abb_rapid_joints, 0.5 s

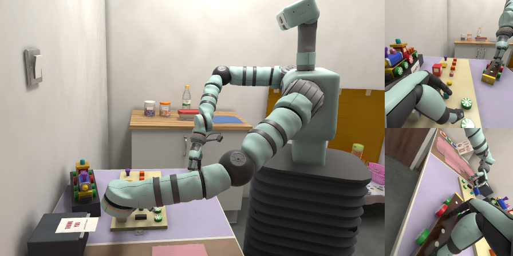R joints 98 20 -111 93 77 -19 28, 391 112 38, 0 0 -100, 12 99 0, 57, tips 13 -11 103, 13 82 106, 6 36 62. L joints 34 52 -8 42 146 -116 -8, 454 422 51, -40 -59 -71, -81 59 -3, 20, tips 13 -16 105, 13 -62 105, 5 -36 62. Torso joints 260. Base. Camera 145 1145 517, 24 -93 -27, -96 -26 5
T_ROB_R: MoveAbsJ [97.7,20.3,-110.6,92.7,77.3,-18.6,28.4], vmax, fine, tool0;
T_ROB_R: g_MoveTo 57.4;
T_ROB_R: Set_thumb [12.6,-11.0,103.0];
T_ROB_R: Set_index [13.0,81.8,105.5];
T_ROB_R: Set_middle [5.6,36.2,62.1];
T_ROB_L: MoveAbsJ [34.1,52.2,-8.2,42.0,146.3,-115.5,-8.1], vmax, fine, tool0;
T_ROB_L: g_MoveTo 20.4;
T_ROB_L: Set_thumb [12.8,-16.3,104.8];
T_ROB_L: Set_index [12.6,-62.1,105.5];
T_ROB_L: Set_middle [5.2,-36.4,62.3];
Set_torso [260.4];
Set_base [0.0,0.0,0.0];

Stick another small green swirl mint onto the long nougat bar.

T_ROB_R: MoveAbsJ [98.2,19.3,-111.7,91.8,79.2,-19.0,27.7], vmax, fine, tool0;
T_ROB_R: g_MoveTo 53.4;
T_ROB_R: Set_thumb [12.6,-11.2,103.3];
T_ROB_R: Set_index [13.2,74.1,106.3];
T_ROB_R: Set_middle [5.6,37.0,61.4];
T_ROB_L: MoveAbsJ [26.3,50.4,-7.0,54.2,142.3,-107.2,-7.8], vmax, fine, tool0;
T_ROB_L: g_MoveTo 20.2;
T_ROB_L: Set_thumb [12.6,-16.2,104.7];
T_ROB_L: Set_index [12.6,-61.1,105.4];
T_ROB_L: Set_middle [5.1,-36.5,62.6];
Set_base [0.1,-0.1,0.0];
